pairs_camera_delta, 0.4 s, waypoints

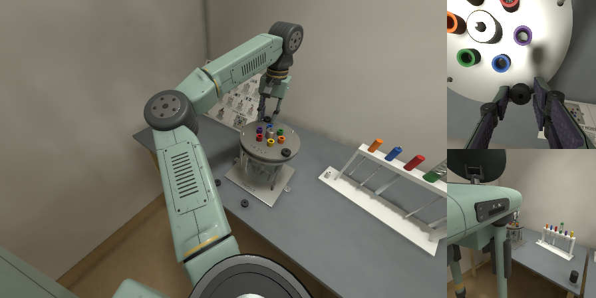R 161 -118 612, 0 71 70, -87 -35 35, 33. Base. Head 22 45. Camera 1351, 0 -71 -70

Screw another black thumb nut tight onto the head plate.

position x=+0 y=+0 z=+0 rotation rx=-0.1 ry=-35.6 rz=-35.7
